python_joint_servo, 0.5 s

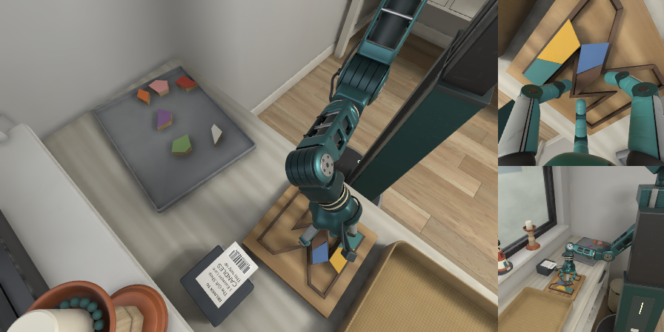R joints -90 33 68 45 -102 90, -10 478 61, -7 4 -100, 98 16 -7, 50, tips 0 -26 152, 44 25 153, -21 12 152. Torso joints 700. Base. Camera 50 711 677, 26 -40 -88, -84 -54 0
arm.servo_j([-1.577, 0.578, 1.195, 0.783, -1.784, 1.567])
arm.gripper.move(0.050)
arm.move_thumb(0.000, -0.026, 0.152)
arm.move_index(0.044, 0.025, 0.153)
arm.move_middle(-0.021, 0.012, 0.152)
torso.move(0.700)
base.move(0.000, 0.000, 0.000)

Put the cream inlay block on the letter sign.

arm.servo_j([-1.427, 0.414, 1.536, 0.835, -1.705, 1.523])
arm.move_thumb(0.000, -0.026, 0.153)
arm.move_index(0.044, 0.026, 0.152)
